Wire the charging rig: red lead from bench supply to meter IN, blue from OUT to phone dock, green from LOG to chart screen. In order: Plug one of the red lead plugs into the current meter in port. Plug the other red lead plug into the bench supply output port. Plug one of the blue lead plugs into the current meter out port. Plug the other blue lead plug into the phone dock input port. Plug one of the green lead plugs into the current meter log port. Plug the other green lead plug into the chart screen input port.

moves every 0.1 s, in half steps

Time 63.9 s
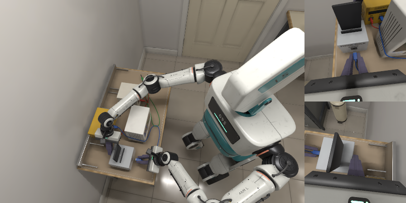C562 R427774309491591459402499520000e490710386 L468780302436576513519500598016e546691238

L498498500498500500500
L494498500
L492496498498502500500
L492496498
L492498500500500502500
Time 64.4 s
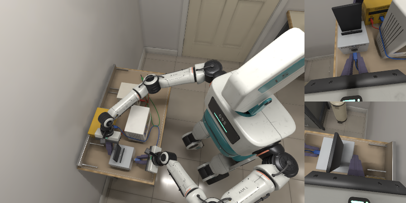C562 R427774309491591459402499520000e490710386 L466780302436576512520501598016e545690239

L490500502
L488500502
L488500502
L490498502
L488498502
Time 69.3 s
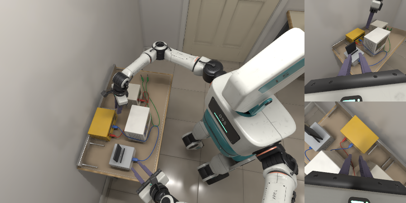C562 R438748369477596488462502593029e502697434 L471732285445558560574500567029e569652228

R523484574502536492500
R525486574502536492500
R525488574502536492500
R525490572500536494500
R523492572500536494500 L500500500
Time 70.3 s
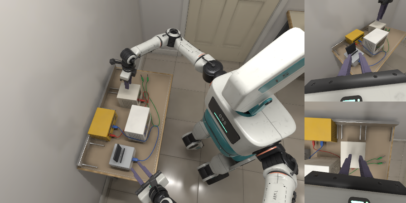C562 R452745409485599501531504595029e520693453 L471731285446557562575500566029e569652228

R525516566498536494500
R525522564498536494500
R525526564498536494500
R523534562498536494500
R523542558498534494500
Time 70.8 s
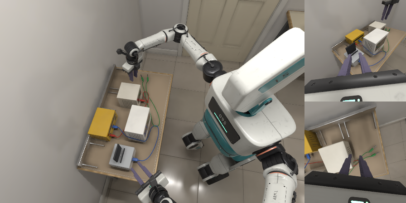C562 R458751426491600503562503578029e531692460 L471731285446557562575500566029e569652228

R523550556498534494500
R523558554498536496500
R523566552496536496500
R525572552496536496500
R523578550498536496500
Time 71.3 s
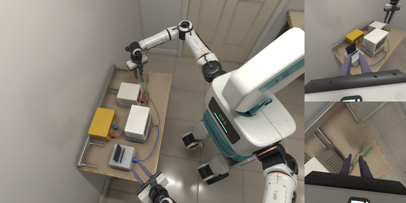C562 R465768441497600502585502553029e538690463 L471731285446557562575500566029e569652228

R521580544498534496500
R517568534498528496500
R512550524498520498500
R506526512
R502508504500502500500
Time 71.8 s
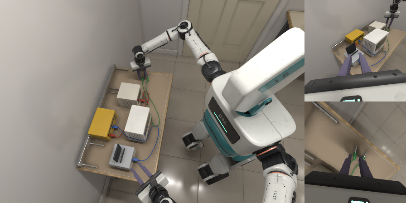C562 R469784449500600500594500533029e538690463 L471731285446557561575500566029e569652228

hold
hold
R498506498
R496512498500502500500
R496518500
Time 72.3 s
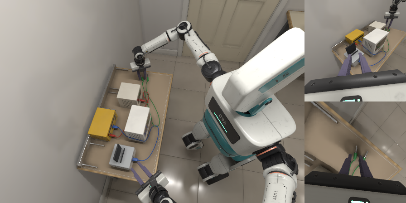C562 R468786449500600500595500532029e537690463 L471731285446557561575500566029e569652228

R498520500
R500518500
R500514500
R500510500
R500506500
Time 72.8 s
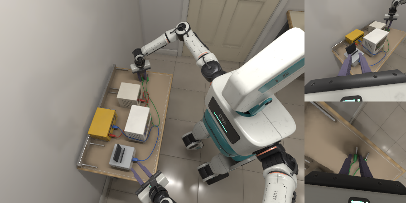C562 R468790449500600500595500532029e536691462 L471731285446557561575500566029e569652228

hold
R500502500500500500471
hold
hold
hold
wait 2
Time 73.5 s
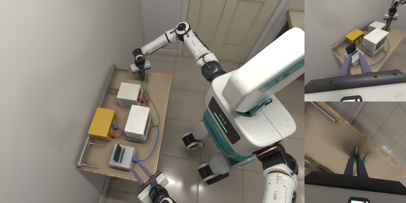C562 R468790449500600500595500532011e536691462 L471731285446557561575500566029e569652228

R500500500
R500492500
R500482500
R500470500
R500468500
R500480500
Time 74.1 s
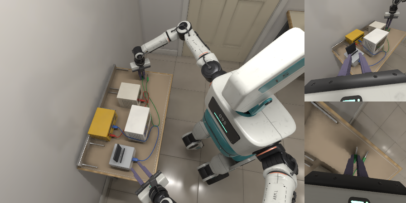C562 R468784449500600500595500532011e537690463 L471731285446557561575500566029e569652228

hold
R500500500
hold
R502498498
R510486486500496502500
R518472472502490504500e522496510
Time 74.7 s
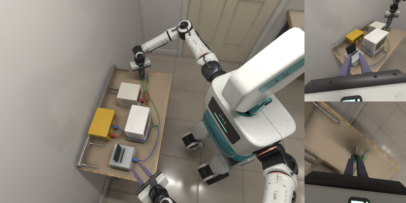C562 R469782448500600500594500533011e539689463 L471731285446557561575500566029e569652228

R527456456504484504500
R535444439504480504500
R535440429504480504500
R531438426502478504500
R525440424504476504500 L500500500
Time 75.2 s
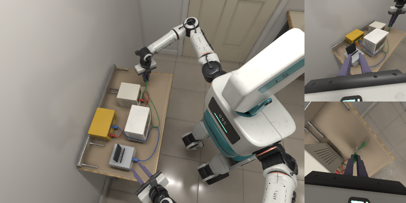C562 R477767431494600504587504549011e546687465 L471731285446557562575500566029e569652228

R519442422504474504500
R507444416504474504500
R495448414506472504500
R477458414508472502500
R459466417508472502500
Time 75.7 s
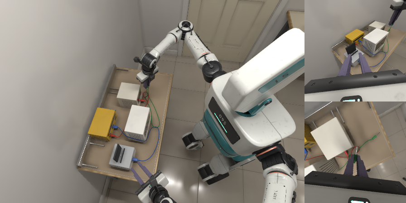C562 R478753409488599507571503570011e534691461 L471731285446557561575500566029e569652228

R443476421508474502500e399524447
R431484427508474502500
R421490433506476502500
R419498439504476502500
R421506441502476502500
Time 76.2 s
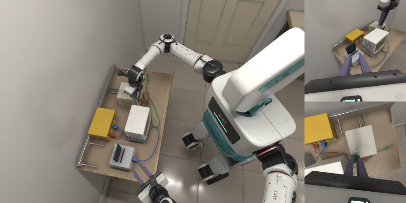C562 R459749389486598511552498585011e509697444 L471731285446557561575500566029e569652228

R429518443502476500500
R445536443498476496500
R461554443496478494500
R475568448494480492500
R487574456494480490500
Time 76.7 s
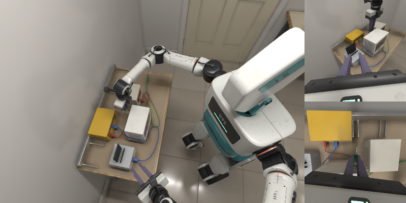C562 R446760374490599507533497594011e499702428 L471731285446557561575500566029e569652228

R491574464492484490500
R490572470492486490500e492520476
R490564478494488492500
R488554484496492494500
R490540490498494496500
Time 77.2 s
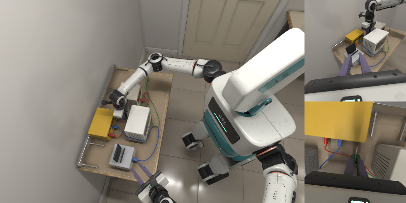C562 R443778367499600501520499598011e496708420 L471731285446557561575500566029e569652228

R492528492498496498500
R494514496
hold
hold
R498500500
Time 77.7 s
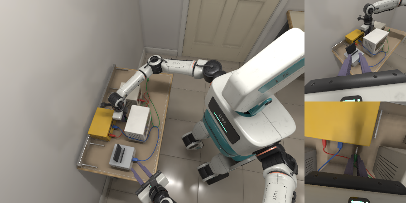C562 R442782366500600500518500598011e495710419 L471731285446557561575500566029e569652228

hold
hold
hold
R496500498
R492502498
R490502498498500502500
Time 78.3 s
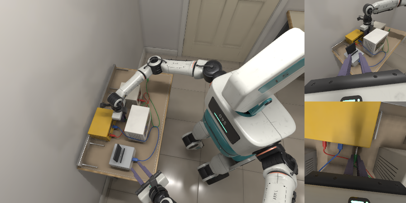C562 R441782365500600500518500598011e495710418 L471731285446557561575500566029e569652228

R490500498
R490500500
R488500500
R488500500
R490500500
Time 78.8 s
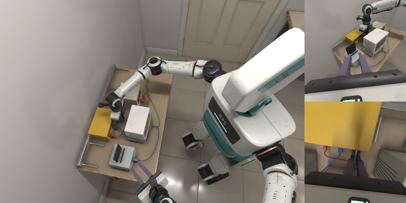C562 R438782366499600499518501598011e495710416 L471731285446557561575500566029e569652228

R490500502
R488500502
R488500502
R490500500
R488500500
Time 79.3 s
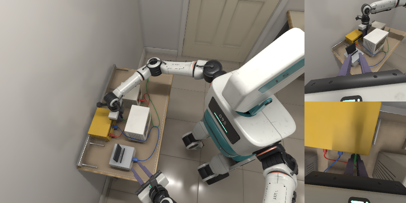C562 R436782366500600499518501598011e494710414 L471730285446557561575500566029e569652228

R486500502
R484500502
R486500502
R486500502
R482500502
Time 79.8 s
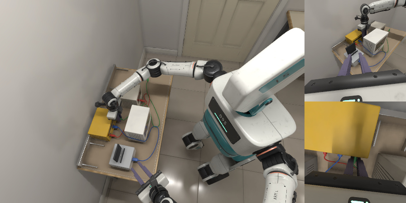C562 R434782366501600499518501598011e493709412 L471730285446557561575500566029e569652228

R480500502
R476500502
R476500502
R480500502
R482500502500500506500
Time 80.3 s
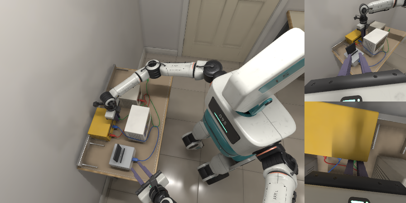C562 R431782367500600499518500598011e492709410 L471730285446557561575500566029e569652228

R482500502
R480500502
R476500502500500506500
R472500504500500508500
R498504500500500500500
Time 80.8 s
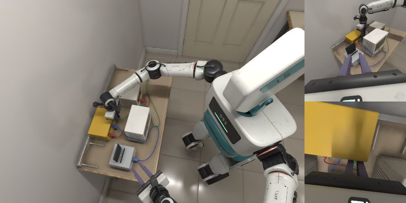C562 R431782367501600500518500598011e492709409 L471730285446557561575500566029e569652228

hold
hold
hold
hold
hold
R500504500
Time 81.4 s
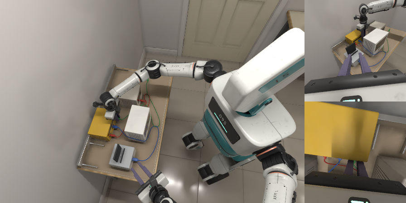C562 R431782367501600500518500598011e492709410 L471730285446557561575500566029e569652228

R504504498
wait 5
R500500500500500500500
hold
hold
hold
R500500500500500500517
hold
hold
hold
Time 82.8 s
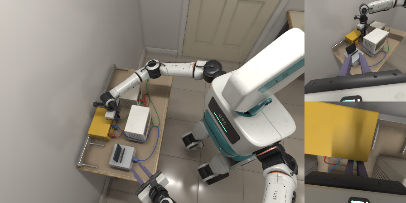C562 R431782367500600500518500598015e493709410 L471731285446557561575500566029e569652228

hold
hold
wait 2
R504494500500502500500
R512482498500506504500
R518466498500510508500
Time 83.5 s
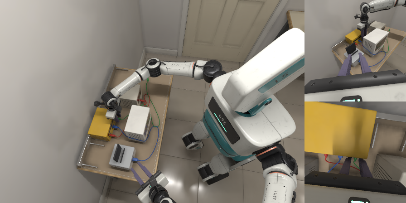C562 R433780367498600500521500598028e493709412 L471731285446557562575500566029e569652228

R520454504502514512500
R522444510504520514500
R528436516506524518500
R530430520506526520500
R528428524508526520500
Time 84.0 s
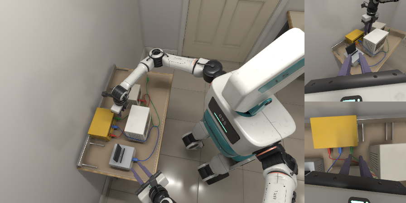C562 R440762371481598507541502591028e497703425 L471731285446557562575500566029e569652228

R528428526512526518500
R528428528512528518500
R528430528512528518500
R526432528514526518500
R522440526514524514500e496466498
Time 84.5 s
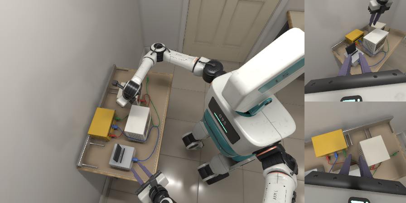C562 R447743378467591524562501579028e499697429 L471731285446557562575500566029e569652228

R518456520512518510500e496462498
R512472512508512506500e496474496
R506488504e500486494
hold
R500500500
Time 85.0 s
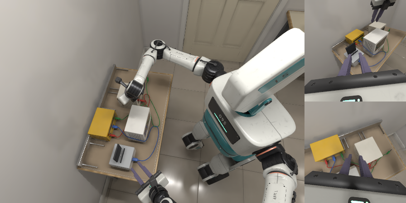C562 R449738380466589531568500574028e498691429 L471731285446557561575500566029e569652228

hold
B500500497
B500500487
B500500472
R500502504 B500500456
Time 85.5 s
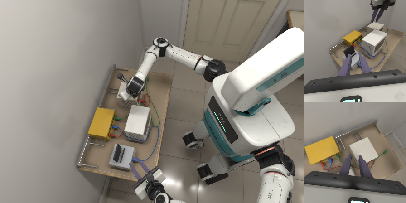C562 R452738389468589533572500570028e502691433 L468731292449557565579500561029e565652229

L498500504 B500500443
R500500504 B500500435
L500500502 B500500433
B500500435
B500500441
